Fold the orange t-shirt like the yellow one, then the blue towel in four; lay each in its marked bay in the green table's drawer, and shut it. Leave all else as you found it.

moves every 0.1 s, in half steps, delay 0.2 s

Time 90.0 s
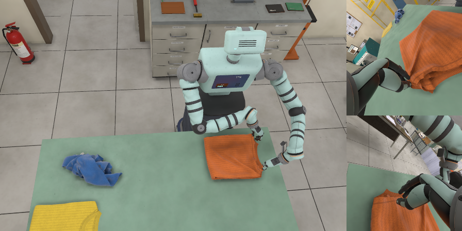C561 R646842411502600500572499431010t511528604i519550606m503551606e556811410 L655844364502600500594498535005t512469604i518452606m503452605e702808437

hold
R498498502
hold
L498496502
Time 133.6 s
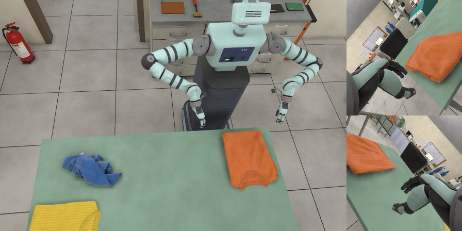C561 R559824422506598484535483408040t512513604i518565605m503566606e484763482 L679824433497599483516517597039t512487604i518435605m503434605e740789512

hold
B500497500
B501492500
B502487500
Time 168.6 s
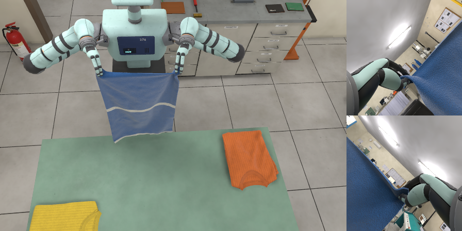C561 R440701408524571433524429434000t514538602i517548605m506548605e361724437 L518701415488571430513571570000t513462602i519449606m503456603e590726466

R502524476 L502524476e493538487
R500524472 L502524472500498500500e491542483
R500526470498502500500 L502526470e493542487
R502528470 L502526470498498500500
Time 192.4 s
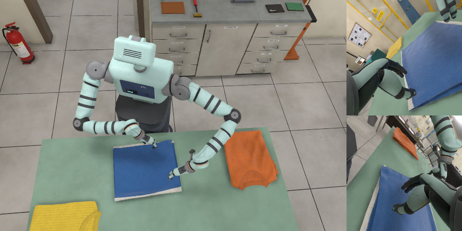C561 R490845395498600500595502470043t512512604i518567605m503568605e400813409 L525845349487599496593514534043t512488604i518433605m504432605e595787412

R570512510500478508500 L507518494498514500500
R564514509499480506500 L507520496500512498500
R553516508501480506500e564482493 L505522497500512498500
R545518508501482506500e555472491 L501520498500510500500
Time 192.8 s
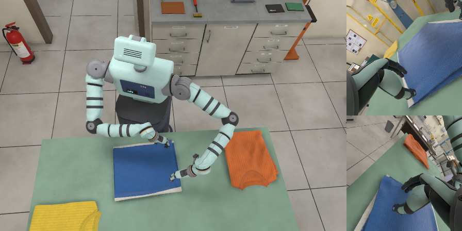C561 R507848397490600501599510488043t512512604i518567605m503568605e418810407 L527850346486599497596514523043t512489604i518433605m504432605e593792410

R536522504499488504500e543474492 L500518500500506500500
R528524504498494500500e534480496 L499518502500504498500
R522528505500498500500e526486498 L499516504
R515528505e523490501 L497512503
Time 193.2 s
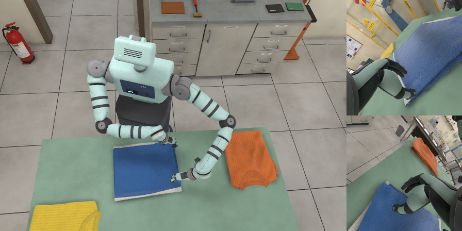C561 R517853398486599500599514500043t512512604i518567605m503568605e428804405 L528855346486599498598514516043t512489604i518433605m504432605e591797409

R507516503500500498500e511496502 L499508502
R500502502e502498501
hold
hold
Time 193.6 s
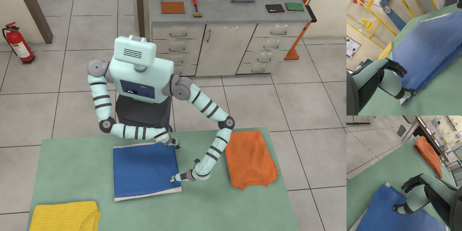C561 R520858398486599500599514501043t512512604i518567605m503568605e431803405 L528858346486599498598514516043t512489604i518433605m504432605e591798409

hold
hold
hold
R497496503
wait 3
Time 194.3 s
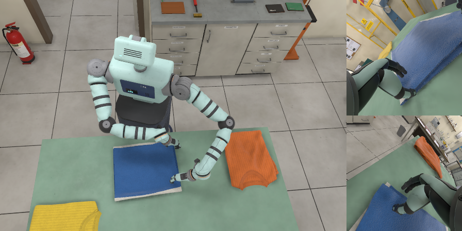C561 R519858398486599500599514500043t512512604i518567605m503568605e430803405 L528858346487599498598514516043t512489604i518433605m504432605e591798409

R500502502500496500500t501499500i500501500 L497500503
R502506501500494500500t501498500i500502500m500501500e510494498 L497506503
R503510503500492500500e512488497 L499510502
R503512503500492500500e512492499 L498512500
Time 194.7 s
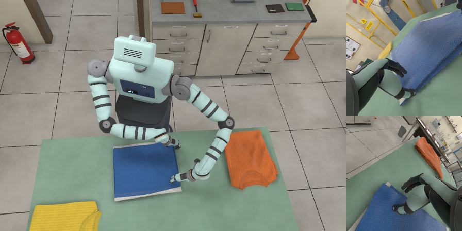C561 R520859398486599500599514503044t513511604i518568605m503568605e431802405 L528859346487599498598514516043t512489604i518433605m504432605e590799409

R500510502500494500500t500499500e508496500 L499512502
R499512502e506496501 L499512502
R499510502e506494501 L499508502
R499508502e506494499 L497506503
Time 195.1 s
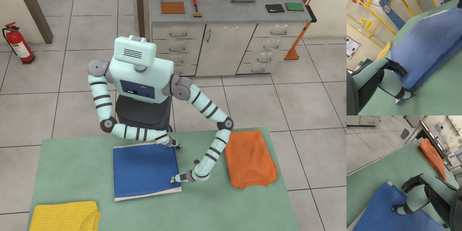C561 R520863398486599499599514507046t513510604i518569605m503569605e433801405 L528863346487599498598514516043t512489604i518433605m504432605e589801409

hold
Rm501501501 L499506502t501500500
Ri500501501 L500506502500500502500
Rm501502501 Lt502500501
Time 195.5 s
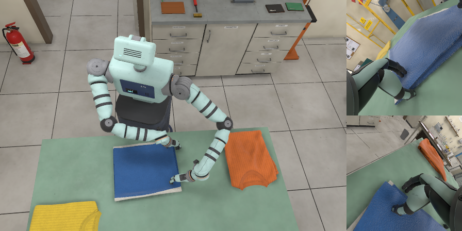C561 R521863398487599499599513507046t513509604i518568605m503568605e433800404 L528863346487599497598513516044t512489604i518433605m504432605e589801409

hold
R496506501499500502500t500501500i500500501m500501500
Rt500502500 L499506502t501494500i500504500m500502500
R496508501499500504500t500503500i500498500m500498500 L497506503501500504500t502487498i500508499m500505499
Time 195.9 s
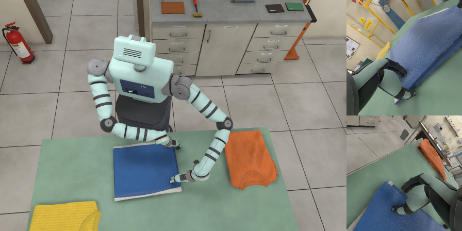C561 R521863398487599499599513507046t513509604i518568605m504568605e433800404 L528863346487599498598513516044t512488605i518432605m504432605e589801409

R494508501t500507500i500496500 Lt502477495i500515498m500508498
Rt501516498i500490498m500494499 L496506501499500504500t504466489i500521495m500512497
R492508500499500506500t502528493i500481496m500490498 L496504501499500504500t503474491i499518495m500511498
Rt504537485i500472492m500485496 L497500503499500504500t501489496i499511497
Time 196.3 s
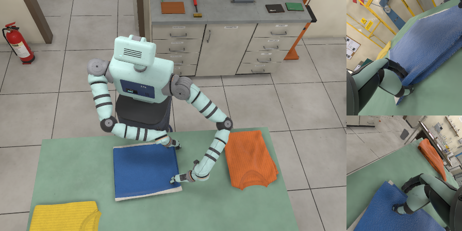C561 R521863398487599499599513507039t513515604i517567605m504566605e433800404 L527864346485599498598515516014t514469601i518444604m504440603e589802409

R494504501497500505500t503529487i499478493m500487497 Lt500499501i500506499m500505500
R495500503499500504500t502515495i499488497m500491499 L498500500499500502500t499501502i500504500m500503501
R495500503499500504500t501507498i499492498m500496500 L496500501499500504500t499503502i500502500
R494500501499500504500t501505499i500493499 L496502501499500504500t499501501i500503500m500503500
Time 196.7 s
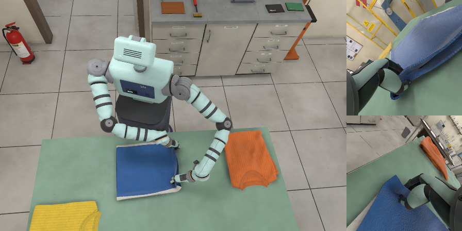C561 R519864398483599499598517507004t514536599i517551603m504554603e434799404 L527864346482598497597518516008t514466601i517448604m503444604e589803410

Rt500503500i501493499m500497500 L494502501499500504500t499502501i500502500m500502500
R494502499501500504500m500496500 L494502501t499499500i500503500m500502500
R494502499499500504500t501510497i500489497m500494499 L494502501501500504500t500491497i500508498m500505499
R492502502499500504500t501514494i499486495m500492498 Lt502481492i500513495m500508498
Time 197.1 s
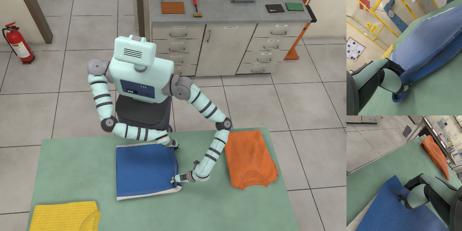C561 R519863398481598499598519507005t514535601i518551604m504553604e434798404 L526863346479598496596521516008t514469602i517449604m503446604e589804410

R492504502t502521489i499481492m500490496 L496504501499500502500t503472485i499520491m501511496
R494504499499500502500t503524487i499480491m500489496 L496502501499500504500t504471483i499520490m501511495
R494504499499500504500t504526485i500478490m501489495 L494502501i498520490m500511495
R494504499t504527484m501488495 L494502501499500502500t503471483i498520490m500511496
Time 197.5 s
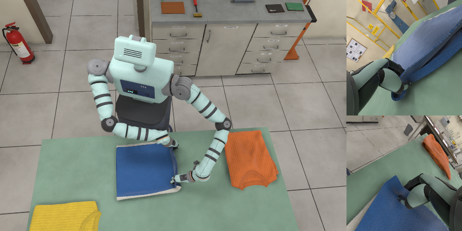C561 R518863398479598498597521507002t514535601i517550604m503551604e435798404 L526864345476597496596525516003t515466602i518452604m504450604e588806411

Ri498478489 L496502501499500502500i498521490
R492504500499500502500t504528483i499477488m500487494 L496502501500500502500i498522489m501511495
R492504500499500504500 L496504501500500502500t504470482m500512495
Li498522489
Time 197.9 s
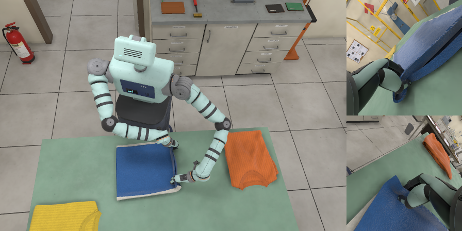C561 R518863398477597498597523507002t514535601i517549604m503550605e435797404 L525863345474596496595526516002t515466602i518452604m504451604e588806411

L497502503500500502500
Li498523489
Lt504469481i499523488
L498504500m502512495
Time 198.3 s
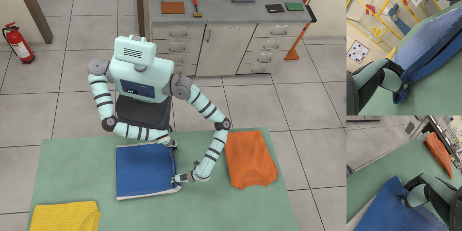C561 R517863398476597498597524507002t514535602i517549604m502550605e435797404 L525863345472596496595528516001t514466602i517452605m502452604e588807411

Lt504468481i499523488
hold
Li499524488m501512494
Li499524487
R494494499500500498500 L496494501499500496500
R494482499499500496500 L496482501501500494500
R494470501501500494500i499476488 L494470501501500494500
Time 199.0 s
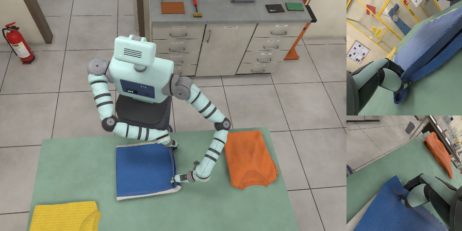C561 R517863398476597498597524507002t514535602i517549604m502550605e435797403 L525863345473596495595528516001t514466603i517452605m503452605e588806411

R492462502501500494500t504529483e483478490 L490460502501500494500
R488458503501500494500m502487494e482460484 L486456503500500492500m501512494
R484454502502500491500e475462483 L486454501502500491500
R480454501502502491500t504530482i498475487 L481454498502500491500t504467480
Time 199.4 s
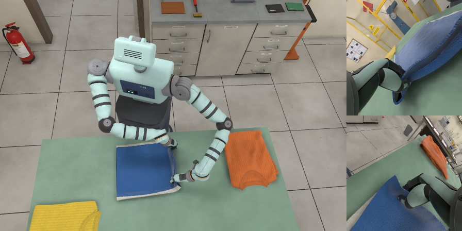C561 R516857397481598498598519507002t514535602i518549605m502549605e430791400 L524857345478597496596522516001t514466603i518452605m504452604e590800409

R475452500502502491500m500486493 L475452498502500489500i498524487
R469454499502500489500 L467450498502500489500
R462454497502500489500 L460450497502500489500
R456454496502500489500t504530481m501485493 L456452496501500487500m498513494
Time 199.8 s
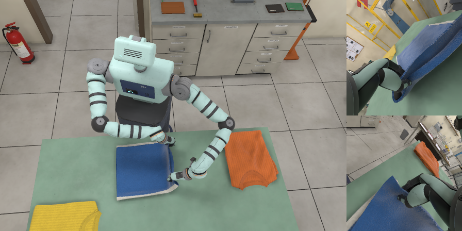C561 R512847397488599499599512507001t514536602i518549605m504550605e421786397 L519847344486599497598515516001t515466603i518452605m506452605e589793404

R452456497501500487500 L450456497501500487500
R446462496501500487500i498474486e428508507 L443460495501500487500i498525487
R439464494502500489500e425512512 L439464494501500487500t504466479
R435470493504502489500e424508516 L433468493501500487500
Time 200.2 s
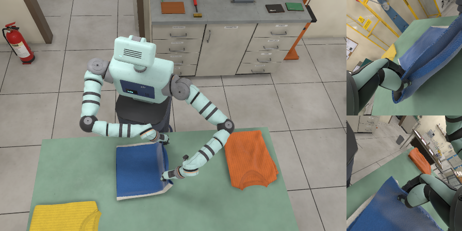C561 R502837396497600500600503507001t514535602i518549605m504550606e406784397 L509838343495600498599505516001t514466603i518452605m502453605e584788396

R433478493503502487500t504531481 L428474492501500487500i499525486
R429484494501500487500 L426482493501498487500m503513493
R429490494501500487500 L426490493501498487500
R429498494501500487500 L426496493499500488500t505465478
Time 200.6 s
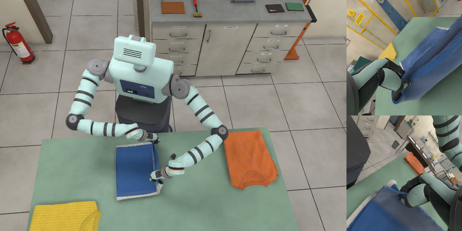C561 R488832393507600501600493506001t515536602i518549605m504550606e387786402 L495832341505600500598495517001t514466604i517453605m502453605e572786385

R429506494502500489500 L426502493499500488500i499525486
R433512493504500489500 L430510492501500487500
R437518492503500487500 L435516493501500487500
R441524493501502487500 L439520494499500488500
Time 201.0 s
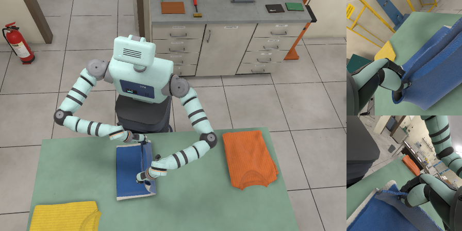C561 R472832392516599502598484505001t515536602i518549605m504550606e372791412 L479833339515599501597485517001t514466604i517453605m502454605e556786376

R446528496500502490500 L443524495499500488500
R452530497500500492500 L450528496500498490500
R456532496502500491500 L456532496500498490500
R462534497502500489500 L462532497500500490500
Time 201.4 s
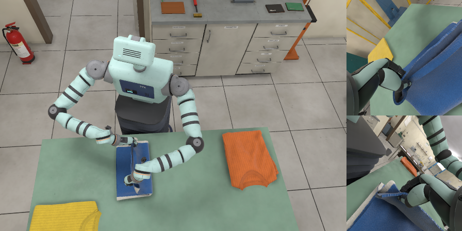C561 R459838390525597502597475504001t515536602i518550606m504550606e363798423 L466838337525597502595475517000t514467604i517453605m502454605e540788372

R469534499500500490500 L469532497500500492500
R475534500501502494500 L473532498498500492500
R479532499501502494500m500484491 L477530499498500492500
R484528500501500494500 L484528500499500494500
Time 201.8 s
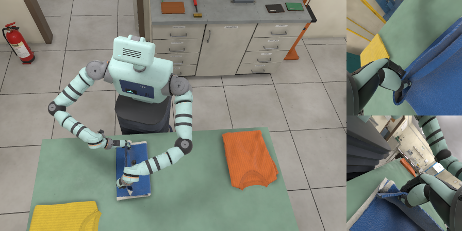C561 R451846389533594503594467504001t515536602i518550606m504550606e360805431 L457846336532595504593468517000t514467604i517453605m502454605e527790372

R488526501501500494500 L488526501501500494500
R494516501 L494516501
R499504502
R500498502 L500498502
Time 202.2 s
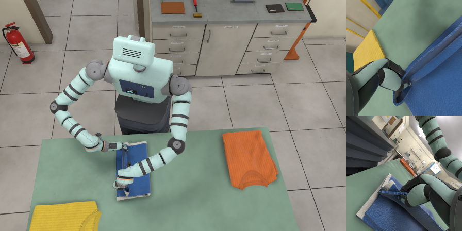C561 R448853388537593504593463503001t515536602i518550606m506550606e360810434 L454853335537593504591463517000t514467604i517453605m502454605e521793373

hold
L502496501
hold
hold
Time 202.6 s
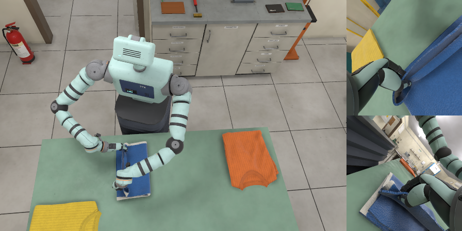C561 R448853388537593503593463503001t515536602i518550606m506550606e360810434 L454853335537593504591463517000t514467604i517453605m502454605e520793373

hold
R499500502500500498500 L496500501500500498500
R492506502499500496500 L492504502501502496500
R488508503501500494500 L488508503501502494500
R486508503500498492500 L486510501501502494500
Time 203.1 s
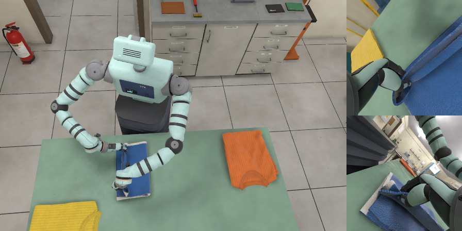C561 R447854388538592503592462504001t515536602i518550606m506550606e360811436 L453854335539592504591461516000t514467604i517453605m502454605e518793373

R484510504500498492500 L486510501501502494500
R486512503501498494500 L486508503501502494500
R488510503499500496500 L488506503501502494500
R490506502499500496500 L492504502501502496500
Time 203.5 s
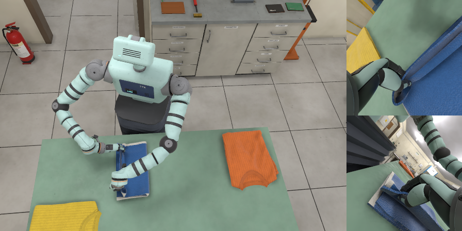C561 R443857388544590504590456505001t515537602i518550606m506551607e360814439 L449857335543590504589457514000t514467604i517453605m502454605e510793375

L497502503500502498500
hold
hold
hold
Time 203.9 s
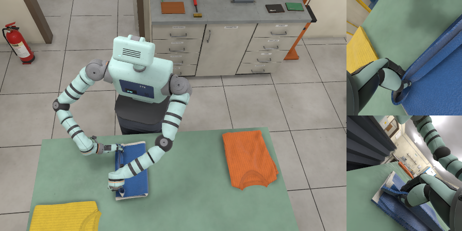C561 R442858388545589504589455505001t515537602i518550606m506551607e360815440 L448858335545589504588455513000t514467604i517453605m502454605e507793376

R500498502t503527484i498475487m498485492 Lt504467481i499523488m502511494
R499498502500500502500t500514493i498485493m498491495 L500496500500500502500t502480491i499513494m502505497
R497498503t498497501i499497499m499499498 L498496500t499500499i500500499m501497500
R496498501499500502500t499492503i501500500m501500499 L497498503499500502500t499503500i501498500
R496498501499500504500t499485502i501506499m501506498 L497498503499500504500t499510500i502492500m501492500
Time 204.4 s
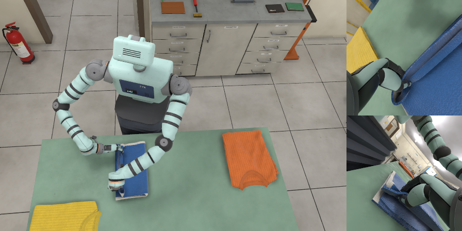C561 R441858388544589504589455505003t513535602i516551606m503551606e359815440 L447858335545589504588455513003t514468604i516452605m503453605e506793376

R496496501t499491501i501502499m500501499 L498498500t499506500i501496500m501496500
R498496500499500504500t500488500i500507499m500506499 L498496500499500504500t499511500i501491500m501492500
R498498500t500498500i500502500m500502500 L497496503499500504500t500504500i500497500m500497500
R499498502500500502500t501495500i500507501m500507501 Lt500507500i500493500m500493500
